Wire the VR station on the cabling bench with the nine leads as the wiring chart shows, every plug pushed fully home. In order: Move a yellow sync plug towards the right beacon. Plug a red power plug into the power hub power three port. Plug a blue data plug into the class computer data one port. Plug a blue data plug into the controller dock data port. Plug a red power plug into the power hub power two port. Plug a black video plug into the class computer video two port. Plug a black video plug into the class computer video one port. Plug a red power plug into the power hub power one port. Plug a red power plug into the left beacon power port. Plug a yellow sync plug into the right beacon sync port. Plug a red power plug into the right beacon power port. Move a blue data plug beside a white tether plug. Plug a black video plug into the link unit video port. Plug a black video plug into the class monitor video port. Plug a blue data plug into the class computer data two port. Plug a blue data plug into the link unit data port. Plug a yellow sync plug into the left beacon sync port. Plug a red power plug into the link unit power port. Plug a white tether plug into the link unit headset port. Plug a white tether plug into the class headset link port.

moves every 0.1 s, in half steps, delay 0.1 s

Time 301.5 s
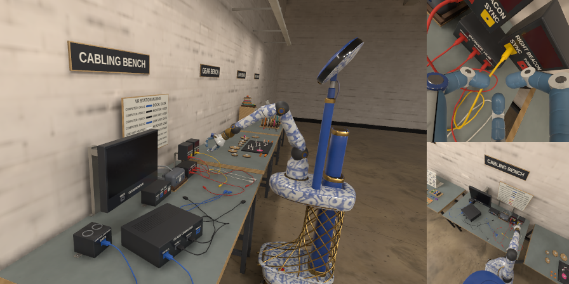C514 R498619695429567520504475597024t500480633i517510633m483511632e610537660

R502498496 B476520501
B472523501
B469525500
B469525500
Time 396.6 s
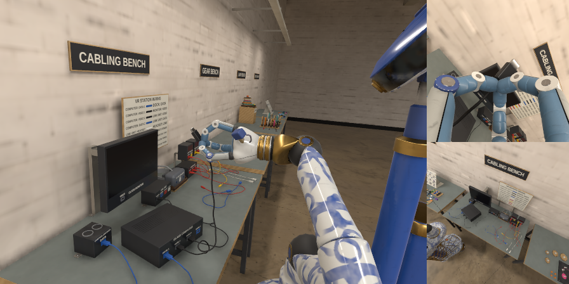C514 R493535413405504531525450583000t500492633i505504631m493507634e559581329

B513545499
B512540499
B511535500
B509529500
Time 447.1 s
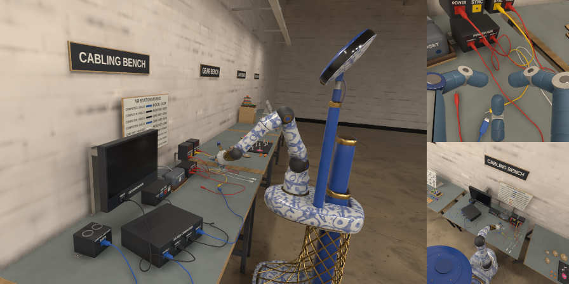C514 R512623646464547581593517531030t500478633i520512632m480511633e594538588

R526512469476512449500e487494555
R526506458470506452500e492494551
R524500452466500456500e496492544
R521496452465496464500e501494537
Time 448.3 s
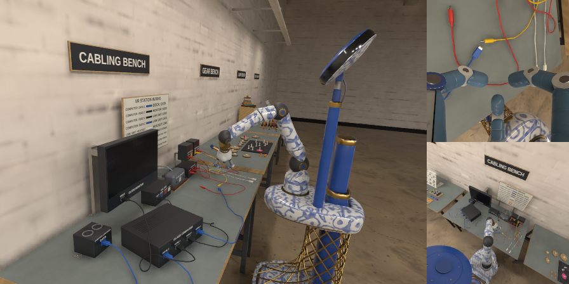C514 R523625628504584554590473534030t500478633i520512632m480511633e592535607

R499516499t500502499i498499499m502499499
R500538497t500507496i491495495m509495495
R500558497t500501500i498499500m502499500
R499572496t500504498i494497497m506497497
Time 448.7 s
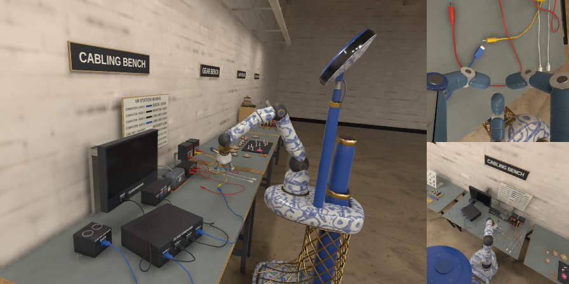C514 R523630628505584554590473534019t500482631i515509630m485508630e590536607

R499578496t500498502i502501503m497502503
R500578494m497502502
R500572497
R501562501
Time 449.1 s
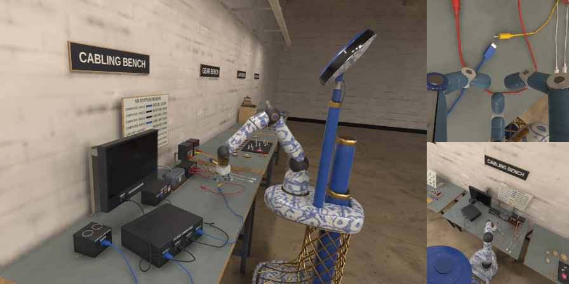C514 R523648627505584555590472534022t500481632i516509632m484509632e582541605

R503548506
R501532507
R500516506
hold
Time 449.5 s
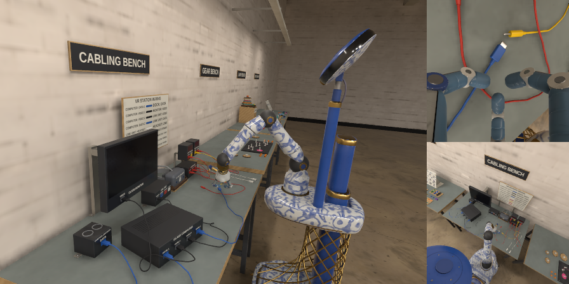C514 R523657628505584554590473534023t500481633i516509633m483510633e576546604

R501500501
hold
hold
R497504505500492500500
R495512515500484500500
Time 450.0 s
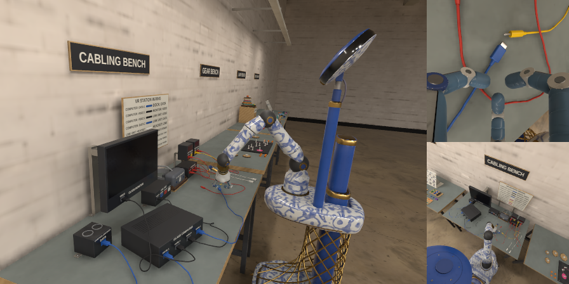C514 R523657628505584554590473534023t500481633i516509633m483510633e576546604

R493518525500478500500
R491522529500472500500
R493524525500472500500
R495524518500474500500
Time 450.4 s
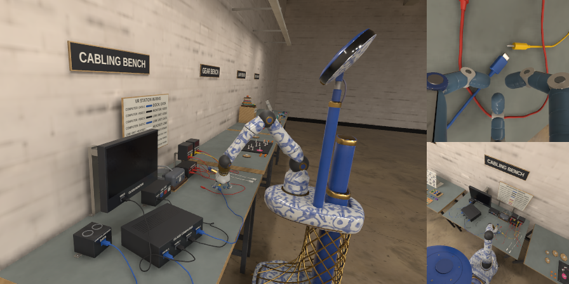C514 R521662634495584555582472550023t500481633i516509633m483510633e575546606

R497520511500480500500
R500518506499488501500
R501516501
R500516500500498500500
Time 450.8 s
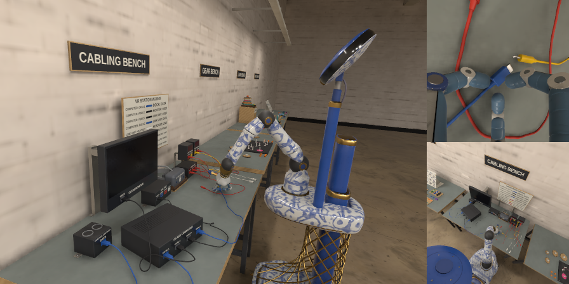C514 R520666636488584553575473560023t500481633i516509633m483510633e575547606

R500514500
R500510500
R500510500
Rt500498501
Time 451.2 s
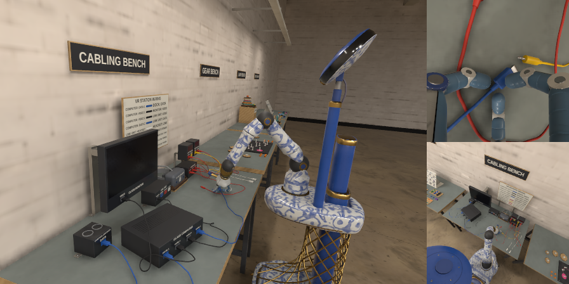C514 R520668636487584553575473561022t500481632i516509633m484511632e574548606

Rm499498501
R501510501
Rt500500502i498499500m500498501
R503506500t500504501i495497500m503496501
R503502500
Rt500505500i495497500m504496500
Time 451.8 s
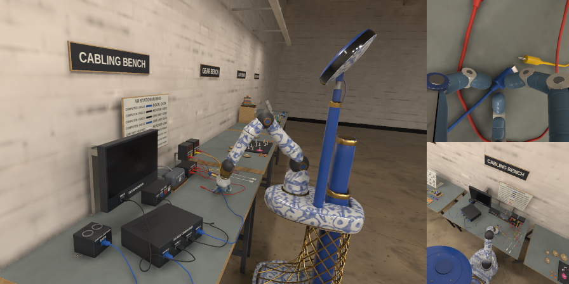C514 R520668636487584552575474561019t500483632i515509633m485510633e574548606

Rt500504500i495497500m504496500
Rt500504500i495497500m504497500
Rt500504500i499500499m504497499
Rt500500499i498499498m502499498
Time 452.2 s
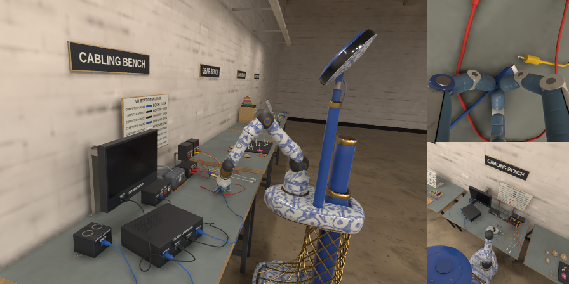C514 R520668636488584553575473561008t500488633i510506633m489507633e574548606

Rt500502497i495497496m504497496
R500496500t500502498m504497496
R500488500
R500480500i497498498m504497497
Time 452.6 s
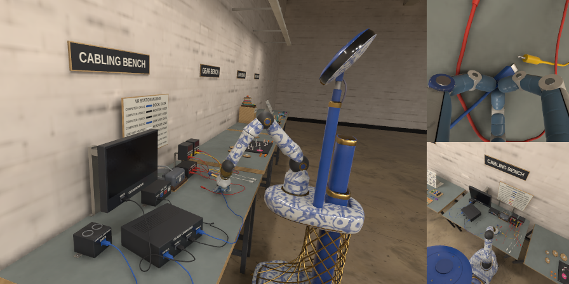C514 R520668636488584553575473561004t500489632i507504631m491506632e574548606

R500472500t500503499
R500472500i498499499
R501476501m504497497
R500484503t500503498i498499499
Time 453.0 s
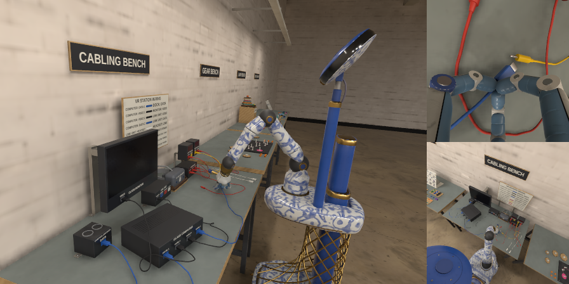C514 R520662636488584553575473561002t500490632i505503630m491506632e578544607

hold
hold
hold
R496476496500498500500t500504497i496498498m507496496e514488495
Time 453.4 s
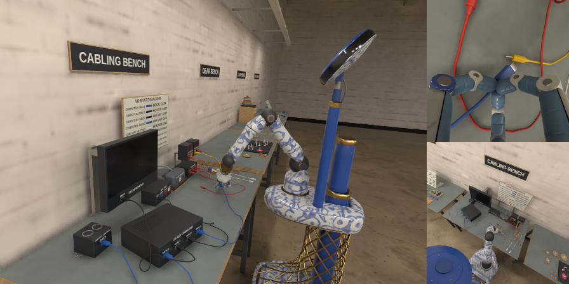C514 R520661636488584553575473561002t500490632i505503630m491506632e578544607

R486452488500492500500t500508495i492495494m511493492
R466444468500482500500t500508494i491495493
R446450452501474499500t500509494i491495493m512492490
R432464440503472500500t500510493i490494492m513492489
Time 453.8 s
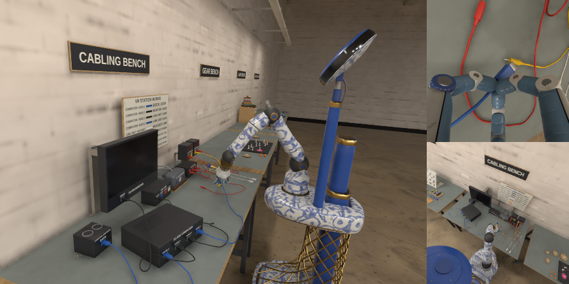C514 R517652632484584552570473566001t500490632i505503630m492505632e582541607

R426476435501470501500
R424486434500468500500t500511492i489494491m514491488
R426494435500470500500i488493491m515491488
R424498434501470501500t500512492i488493490m516490487
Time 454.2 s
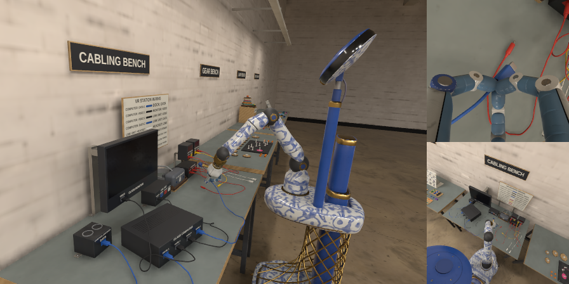C514 R501646618473584548554472579001t500490632i505503630m492506632e579543605

R424500431500468503500t500512491i487492489m516490486
R424502434500468503500t500513490i486492488m517489485
R426506435500470503500t500514489i485492487m518489483
R424512434500470503500e466544480
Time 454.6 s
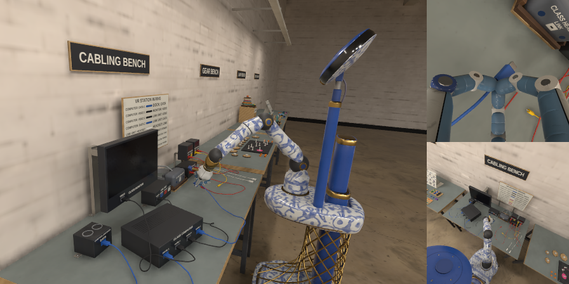C514 R484646603463583541534471589001t500490633i504502630m492505633e572550602

R426516435500468503500t500515488i484491485m519488482e463548480
R428530438500468503500
R431542447500470503500t500516487i483490484m520488480
R431544465500472503500
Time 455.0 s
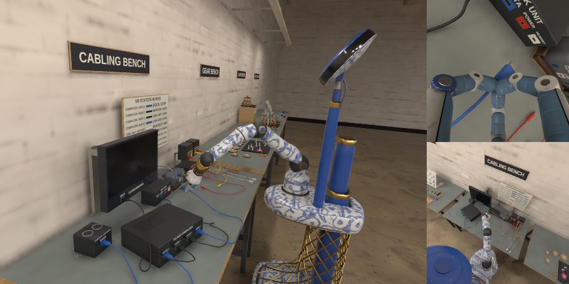C514 R468650588454583532513471595000t500490633i504502630m492505633e563562598

R436538485500476503500t500517487i482490483m521487479
R449526503500484503500t500517486i481489482m522487478
R464514508500490503500
R481506506t500518485i480488480m523486476
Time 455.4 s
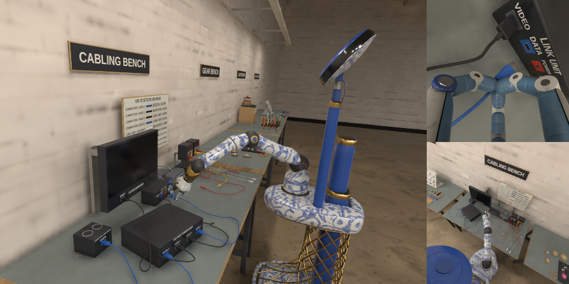C514 R454658583449583524498471596000t500491633i504503630m492506633e555575599

R494502503t500517486i481489482m522486478
Ri482489482
hold
R500500503499500501500m522487478
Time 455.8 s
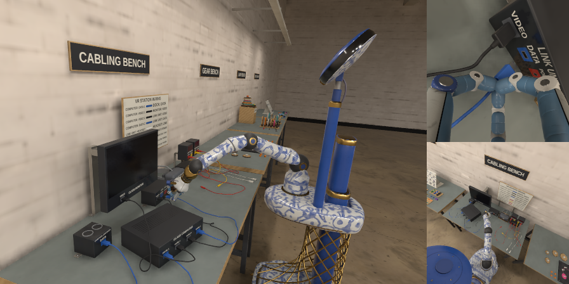C514 R452659584448582523496471595000t500490633i504502631m492505633e554577599

R497500503495498507500
R496498504494498511500
R497498505494498514500
R496500504492498512500
